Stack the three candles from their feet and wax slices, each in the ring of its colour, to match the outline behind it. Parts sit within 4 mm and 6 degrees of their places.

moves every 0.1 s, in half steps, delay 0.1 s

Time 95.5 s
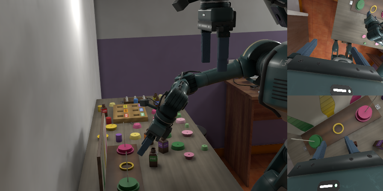C516 R494615485445583511520500598055e540576551 L541534423500600500490500600110e594506378

R524490616500518497500
R524490616500518497500
R524490616500516497500
R523488618500516497500
R524490616500516497500
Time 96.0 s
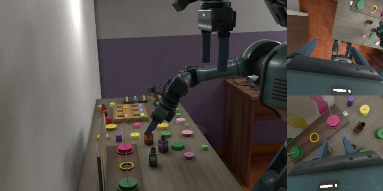C516 R501612516449584518534501594048e547575576 L541534423500600500490500600110e594506378

R524488613500518497500
R524490613500518497500
R524488616500518497500
R524488613499516498500
R524488613499516498500
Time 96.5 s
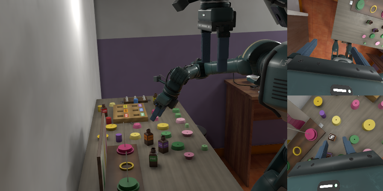C516 R507609547454585526549500587048e563570599 L541534423500600500490500600110e594506378

R524488613499516498500
R524488613500516497500
R522488614502518499500
R524488613499518498500
R524488613499516498500
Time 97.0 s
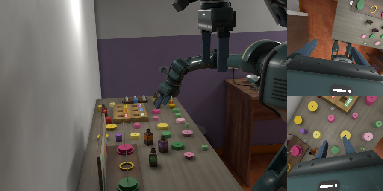C516 R514606577459586532561500579048e585562615 L541534423500600500490500600110e594506378

R524488613499516498500
R524488613499516498500
R524488613499516498500
R526488612500516500500
R526488612500516500500
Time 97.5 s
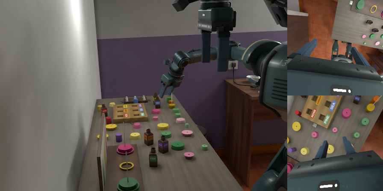C516 R520603608466587536572500569048e606553621 L541534423500600500490500600110e594506378

R524488613499518498500e542488503
R523488611499518498500
R523488611497516500500
R526488612499516498500
R526486612500516500500
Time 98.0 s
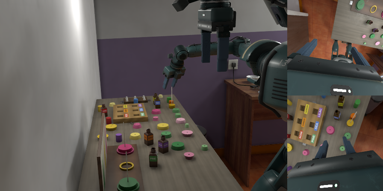C516 R527600638472588539582500557048e617549621 L541534423500600500490500600110e594506378

R524488610500516500500
R524496606500516500500
R519506594499514498500
R512518561500508500500
R505524529500504500500
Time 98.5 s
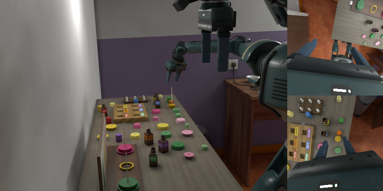C516 R533599665479588541589500545048e617548621 L541534423500600500490500600110e594506378

R502518509
hold
hold
hold
R500518500
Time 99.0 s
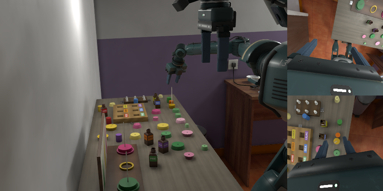C516 R533602667479588542590500545048e616548621 L541534423500600500490500600110e594506378

R497540500
R493570498
R492592499
R494604499
R498600501503500500500
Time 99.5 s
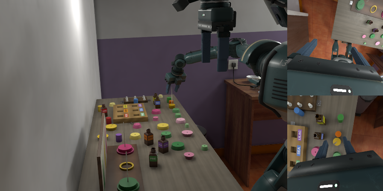C516 R532619667479589541589500545048e613550621 L541534423500600500490500600110e594506378

R500578500
R500550500
R500524500
R502510499
hold
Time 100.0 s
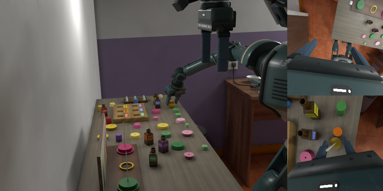C516 R532634667479588542589500545048e608553621 L541534423500600500490500600110e594506378

R500500500
R500500500500500500486
hold
R500500500
hold
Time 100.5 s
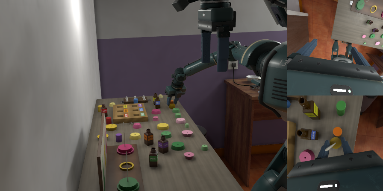C516 R532634667479588542589500545037e608553621 L541534423500600500490500600110e594506378

hold
hold
R500482500
R499462498
R498436491
R493422478
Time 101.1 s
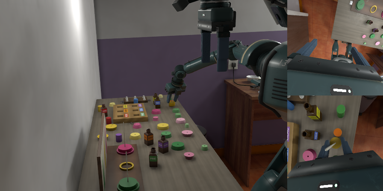C516 R532629666479588542589500545036e609552621 L541534423500600500490500600110e594506378

R486430453499496498500e521492501
R478450426499492498500e513500500
R473474407500492500500
R471492396500492500500
R468500393500492500500
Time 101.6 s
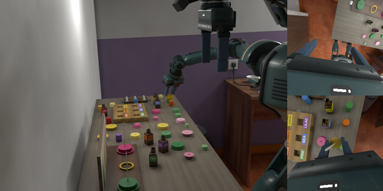C516 R527615649477588541587500549036e613550621 L541534423500600500490500600110e594507378

R469500395499490498500
R471500394499490498500
R470500392500490500500
R468500393500492500500
R468500393500492500500
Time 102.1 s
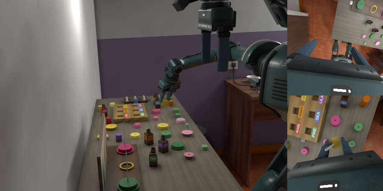C516 R519615620474588539583500556036e606554621 L541534423500600500490500600110e594506378

R468498393500490500500
R471498394500490500500
R471498394499490498500e433522479
R468500393499490498500
R467498392500490500500
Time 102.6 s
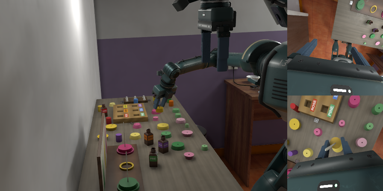C516 R510614592471588537577500563036e590561617 L541533423500600500490500600110e594506378

R470500392498492501500
R471498394498492501500
R471498394500490500500
R470500392500490500500
R470500392500490500500
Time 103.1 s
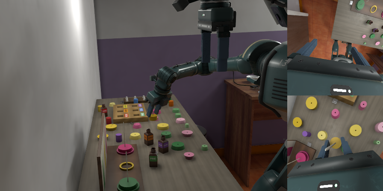C516 R502614563467588534572500570036e569568605 L541534423500600500490500600110e594506378

R469498395500490500500e432508429
R469498395500492500500
R470498392500492500500
R471498391500490500500
R470498392498490501500
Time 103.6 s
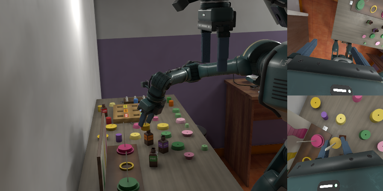C516 R494613534465588531566500575036e551571585 L541534423500600500490500600110e594506378

R470498392498490501500
R471498394500490500500
R470498392500490500500
R469502395498490501500
R471510401498492501500
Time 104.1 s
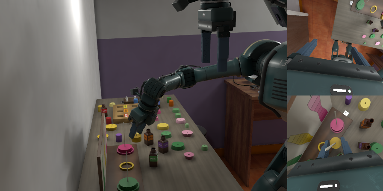C516 R486613505462588528559500581036e541571560 L541534423500600500490500600110e594506378

R479532420500494500500
R484552444500494500500
R492554473
R497542492
R500524500
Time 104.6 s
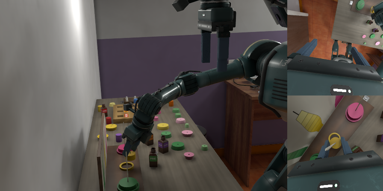C516 R482623490461588527555499583036e540574541 L541534423500600500490500600110e594506378

R500510500
hold
hold
hold
hold
R490504503
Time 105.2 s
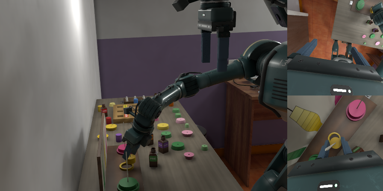C516 R481625490461588526555500583036e540575541 L541534423500600500490500600110e594506378

R481510505
R481516505
R485518504
R492518503
R498516501
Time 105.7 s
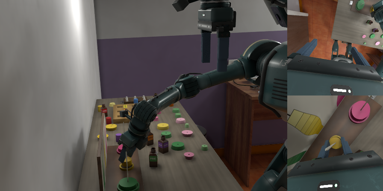C516 R477628491461588526555500583036e540576540 L541534423500600500490500600110e594506378

R500516500
R500514500
R500510500
R500506500500500500510
hold
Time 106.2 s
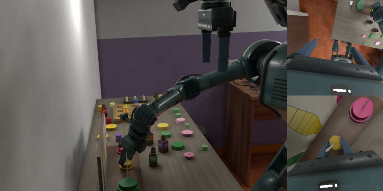C516 R477631491461588526555500583036e541577539 L541533423500600500490500600110e594506378

hold
hold
hold
hold
R500482500
R500460500
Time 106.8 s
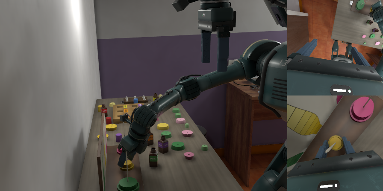C516 R478631491461588526555500583046e541578539 L541534423500600500490500600110e594506378

R500428500e489462509
R500406500e489450511
R500392503
R502392509
R504398525
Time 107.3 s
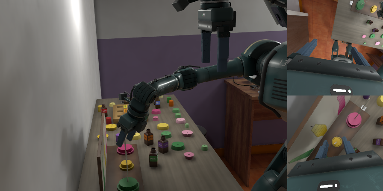C516 R478609491461588526555500583046e538568541 L541534423500600500490500600110e594506378

R507414542499502498520
R513450563498502497500
R518486582498504497500
R520512598498504497500
R522520604498504497500
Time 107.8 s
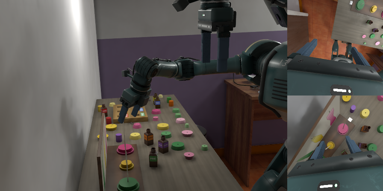C516 R481595507463589525557500582066e538561554 L541534423500600500490500600110e594506378

R525522607499504496500
R523522608499504496500
R522522607499504496500e544506593
R524522606496504495500
R525522607
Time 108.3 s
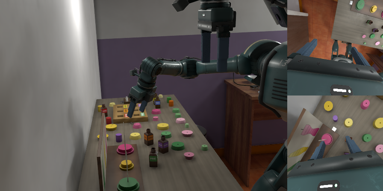C516 R487601536466591525560500580066e547566580 L541534423500600500490500600110e594506378

R523522608498504497500
R523522608499504496500
R523522608496504495500
R523520608496504495500
R523520608498504497500
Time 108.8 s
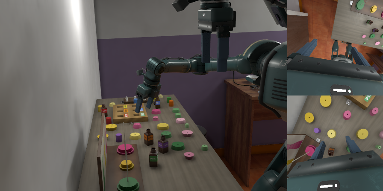C516 R494607565470593523562500578066e564566601 L541534423500600500490500600110e594506378

R525522607498504497500
R524522606498504497500
R524520606498504497500
R523520608498504497500
R523520608498504497500
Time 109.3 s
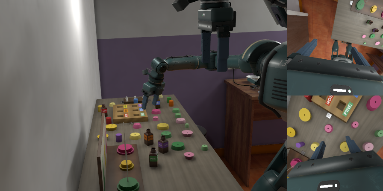C516 R500612593474594522565500576066e581564613 L541534423500600500490500600110e594506378

R525522607498502497500
R524520606498502497500
R523520608498504497500
R522520607499504498500
R524522606499504498500
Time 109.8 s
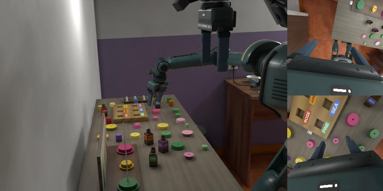C516 R506618623478595520567500574066e593560618 L541534423500600500490500600110e594506378

R523526601496504498500
R520532591
R514536560499502498500
R506534528
R502520509
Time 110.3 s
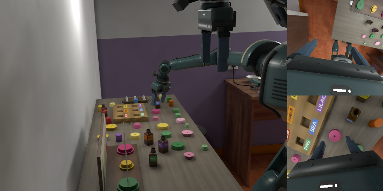C516 R511627644480596519569500573066e595560619 L541534423500600500490500600110e594506378

hold
hold
hold
R495518496500500500497
R488534494500500500496
R491542495
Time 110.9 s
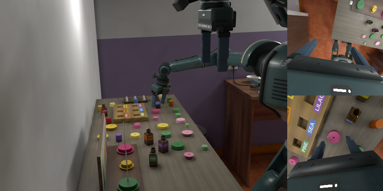C516 R511629645480596519569500573064e594561618 L541534423500600500490500600110e594506378

R496538498500500500497
R500524500e493500498
R500510500500500500497
hold
R501502502
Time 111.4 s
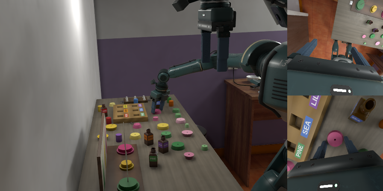C516 R510637644480596519569500573056e591563617 L541534423500600500490500600110e594507378

R500502500500500500497
hold
R500500500500500500497
hold
R500500500500500500497
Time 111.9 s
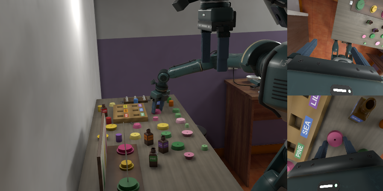C516 R510637644480596519569500573050e591563617 L541534423500600500490500600110e594506378

hold
hold
hold
R500482500
R499462496
R493444478
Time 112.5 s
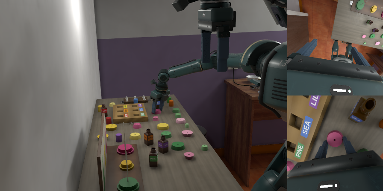C516 R510636644480596519569500573049e592563617 L541534423500600500490500600110e594507378

R486438453500498500500
R481448426500496500500
R475460406500496500500
R473472397500496500500
R471474394500496500500
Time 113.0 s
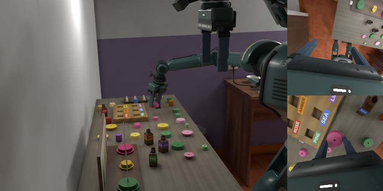C516 R506622630479596519567500574049e592560618 L541534423500600500490500600110e594506378

R471476394499496498500
R471476394499496498500
R472476392500494500500
R472476395500494500500
R472476395e443504468
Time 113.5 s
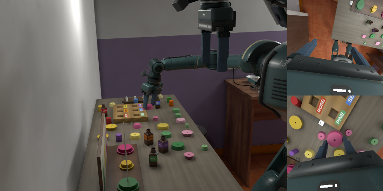C516 R498615601479596518564500577049e582563614 L541534423500600500490500600110e594506378

R471474394500496500500
R472474392500494500500
R474476394499494498500
R472476395500496500500
R471476396500496500500
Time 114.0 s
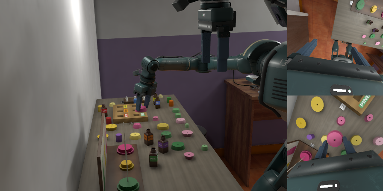C516 R491609573478596517561500579049e566565603 L541534423500600500490500600110e594506378

R472476395500494500500
R472474395
R474476394500496500500
R472478395500496500500e451486424
R473482397500496500500e453480420
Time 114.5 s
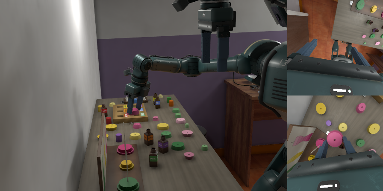C516 R483602544478596516558500582049e550565586 L541534423500600500490500600110e594506378

R474488401500496500500e460484419
R481496423e473498432
R486500450498498501500e484496457
R493504475e494502479
Re499502496
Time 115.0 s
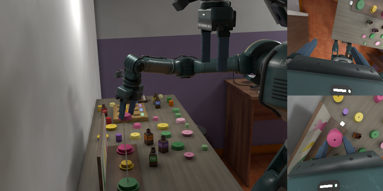C516 R478599522477596515555500583049e541562567 L541533423500600500490500600110e594506378

R500500500
hold
hold
hold
R498512504
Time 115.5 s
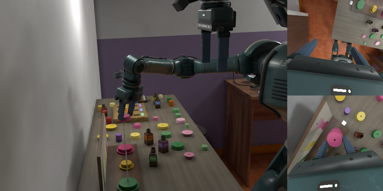C516 R477599521477596515555500583049e541562567 L541534423500600500490500600110e594506378

R496524505
R496538505
R498548501
R500566500
R500580500
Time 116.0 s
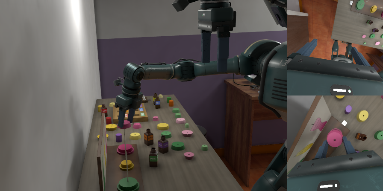C516 R477608522477596515555500583049e542565567 L541534423500600500490500600110e594506378

R500586500
R500580500
R500562500
R500538500
R501518502
